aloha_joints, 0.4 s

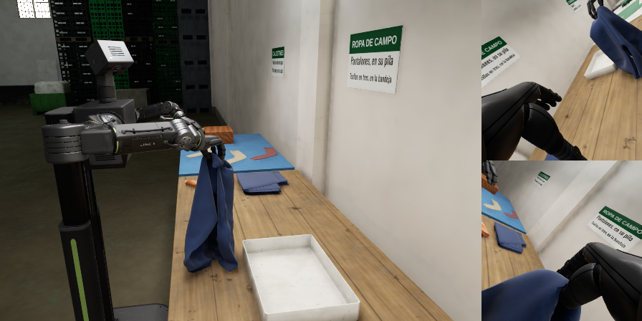R joints 47 100 -47 128 127 -26 -35, 434 -263 1165, 32 33 -89, 62 63 46, 4, tips 14 26 105, 18 43 106, 2 42 107, -11 40 103, -23 40 91. L joints 126 114 -118 139 103 -49 -21, 359 276 1121, 24 -25 -94, -67 66 -34, 81, tips 13 10 103, 18 -89 104, 3 -90 105, -11 -90 102, -24 -88 86. Torso joints 798. Base. Camera 363 -1360 1470, 14 95 -28, 99 -15 -1
[2.196, 1.989, -2.063, 2.433, 1.801, -0.858, -0.366, 1.00, 0.013, 0.010, 0.103, 0.018, -0.089, 0.104, 0.003, -0.090, 0.105, -0.011, -0.090, 0.102, -0.024, -0.088, 0.086, 0.827, 1.741, -0.826, 2.241, 2.211, -0.448, -0.607, 0.05, 0.014, 0.026, 0.105, 0.018, 0.043, 0.106, 0.002, 0.042, 0.107, -0.011, 0.040, 0.103, -0.023, 0.040, 0.091, 0.798, 0.000, 0.000, 0.000]

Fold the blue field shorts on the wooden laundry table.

[2.196, 1.990, -2.063, 2.432, 1.802, -0.858, -0.367, 1.00, 0.013, 0.010, 0.103, 0.018, -0.089, 0.104, 0.003, -0.090, 0.105, -0.011, -0.090, 0.102, -0.024, -0.088, 0.086, 0.789, 1.724, -0.807, 2.262, 2.127, -0.427, -0.535, 0.00, 0.017, 0.060, 0.088, 0.015, 0.022, 0.095, 0.004, 0.029, 0.100, -0.010, 0.039, 0.102, -0.023, 0.040, 0.092, 0.798, 0.000, 0.000, 0.000]
